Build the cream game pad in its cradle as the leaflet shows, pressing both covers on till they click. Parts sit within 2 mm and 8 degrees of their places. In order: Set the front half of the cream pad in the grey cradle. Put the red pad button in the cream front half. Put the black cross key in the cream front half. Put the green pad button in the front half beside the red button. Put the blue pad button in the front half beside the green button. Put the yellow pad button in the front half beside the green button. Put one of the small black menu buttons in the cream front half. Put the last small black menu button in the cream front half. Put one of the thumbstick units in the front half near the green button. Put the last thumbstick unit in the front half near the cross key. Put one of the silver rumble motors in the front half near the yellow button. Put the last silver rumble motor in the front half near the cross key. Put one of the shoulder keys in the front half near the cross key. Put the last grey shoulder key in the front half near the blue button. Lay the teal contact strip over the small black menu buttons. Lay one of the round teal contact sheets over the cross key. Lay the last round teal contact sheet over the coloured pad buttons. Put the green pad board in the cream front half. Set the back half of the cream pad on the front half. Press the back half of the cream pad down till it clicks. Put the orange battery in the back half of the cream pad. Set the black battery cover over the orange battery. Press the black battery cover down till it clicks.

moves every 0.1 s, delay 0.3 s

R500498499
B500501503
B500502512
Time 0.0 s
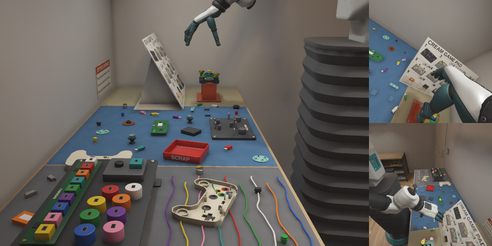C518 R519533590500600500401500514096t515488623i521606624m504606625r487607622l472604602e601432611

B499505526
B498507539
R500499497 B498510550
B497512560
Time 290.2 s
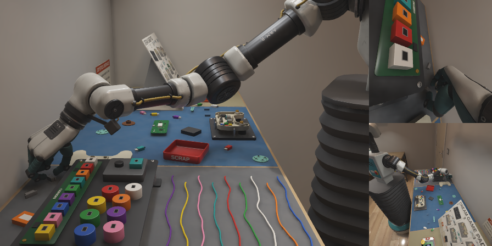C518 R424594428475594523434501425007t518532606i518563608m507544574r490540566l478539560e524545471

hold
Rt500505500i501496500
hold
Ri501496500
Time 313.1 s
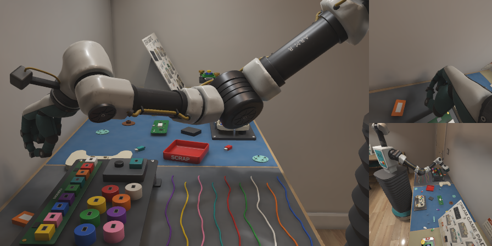C518 R429569404479597491425490566000t517535606i518556608m507544570r491540562l479540556e529547427

R545499466499464496500
R544499466499464496500
R545499464499464497500
R546499463499465497500
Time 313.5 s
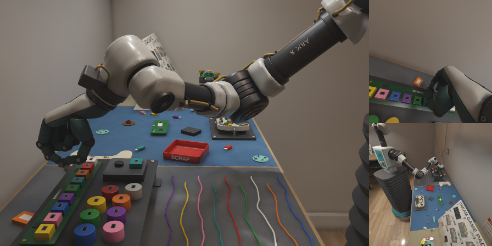C518 R449568389489598485403492521000t517535606i518556608m507544570r491540562l479540556e535549442

R546499462499465497500
R545499463499468496500
R544500463498472497500i500498499
R538500468498479497500
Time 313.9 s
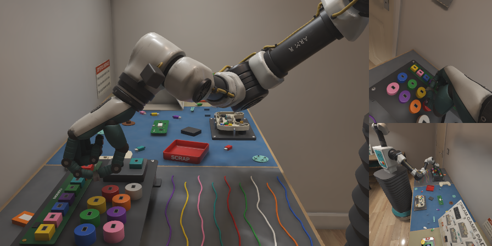C518 R465568377499598482402496480000t517535606i518556608m507544570r491540562l479540556e537546452

R532500473499484498500
R522500482500490499500
R514500489
R508501494499498500500
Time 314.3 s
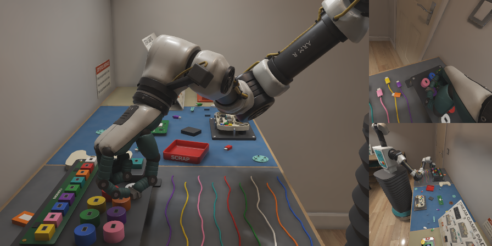C518 R482568363510598482416498446000t517535606i518556608m507544570r491540562l479540556e540551448

R504501497
R503501498
hold
hold
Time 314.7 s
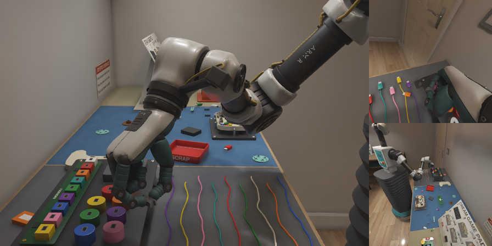C518 R488569358512598483422499438000t517535606i518556608m507544570r491540562l479540556e543556442

hold
hold
hold
R500499499
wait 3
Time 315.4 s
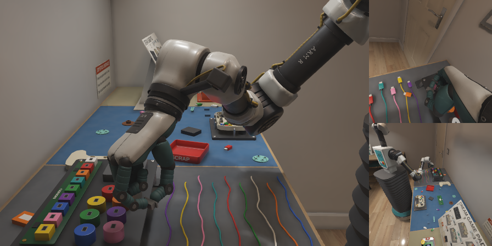C518 R488570358512598483422499438000t517535606i518556608m507544570r491540562l479540556e543557442

B499499498
B495497491
B489494479
R502498502500500500500 B482490466
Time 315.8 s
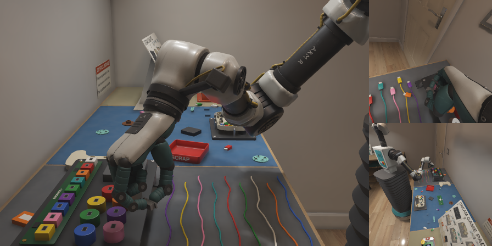C518 R488570358512598483422499438000t517535606i518556608m507544570r491540562l479540556e543557442

B476487453
B470484442
B465482433
B462481427
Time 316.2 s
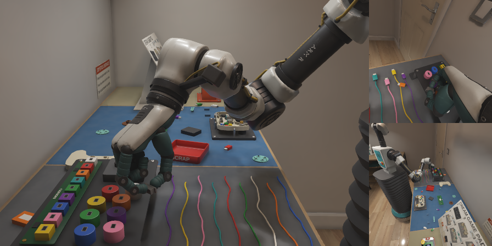C518 R487570373511598482417499444000t517535606i518556608m507544570r491540562l479540556e547556451

B460480423
B458479420
B458479420
B459479421
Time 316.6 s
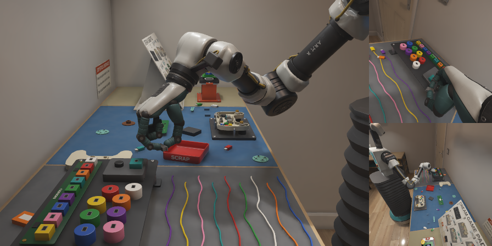C518 R491570418507598480408499461000t517535606i518556608m507544570r491540562l479540556e564556480

B461480425
B465482432
B469484440
B475487451
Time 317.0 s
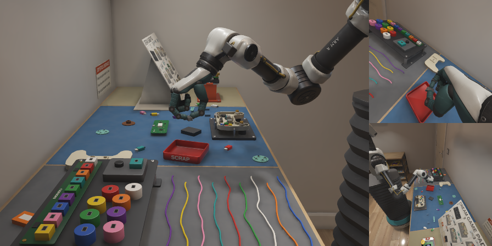C518 R506570466503598479402499483000t517535606i518556608m507544570r491540562l479540556e591557510

B481490463
B487493474
B494496488
hold
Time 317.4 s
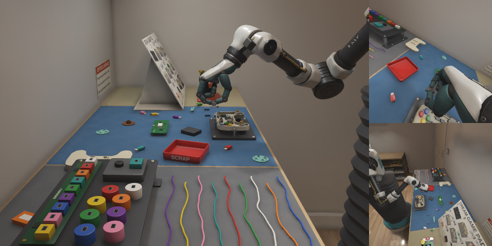C518 R524569498499598479400499499000t517535606i518556608m507544570r491540562l479540556e616557529

hold
hold
hold
hold
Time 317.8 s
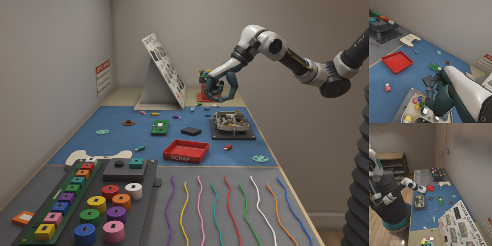C518 R528570505498598479400499502000t517535606i518556608m507544570r491540562l479540556e624557533

R501508500500503500500
R499518500500506500500
R499526499500508499500
R499526500501508499500
